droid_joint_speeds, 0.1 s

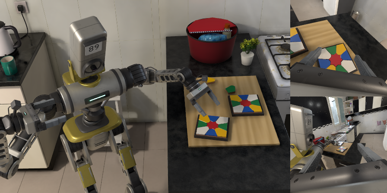R joints 64 49 0 100 -41 88 -21, 333 -217 1314, -4 99 -9, 100 5 3, 110. L joints -48 27 70 138 -118 65 3, 267 505 953, 75 24 -61, 30 -95 0, 100. Torso joints 380. Base. Camera 1400 -375 2131, -72 34 -61, 47 88 -7

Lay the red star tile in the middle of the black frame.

[-0.02, 0.00, 0.01, 0.01, 0.00, 0.00, 0.00, 0.00, 0.09, -0.02, 0.33, -0.03, 0.53, 0.30, -0.43, 0.09, 0.003, 0.000, 0.000, 0.00]
